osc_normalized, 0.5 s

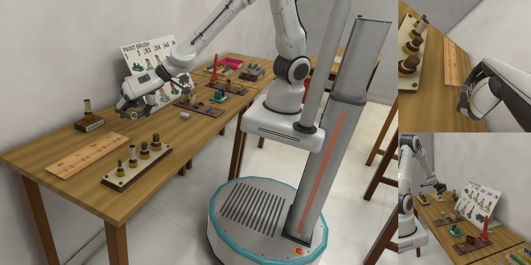R 518 461 69, 34 -5 -94, 53 83 15, 7, tips 24 46 154, 25 84 156, 9 63 89, -14 60 80, -31 59 73. Base. Camera -83 1166 535, 36 -79 -49, -89 -45 8

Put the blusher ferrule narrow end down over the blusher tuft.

[-0.343, 0.275, 0.177, 0.331, 0.457, -0.055, 1.00, 0.000, 0.000, 0.000, 0.000, 0.000, 0.000, 0.000, 0.000, 0.000, 0.000, 0.000, 0.000, 0.000, 0.000, 0.000, 0.000, 0.000, 0.000]
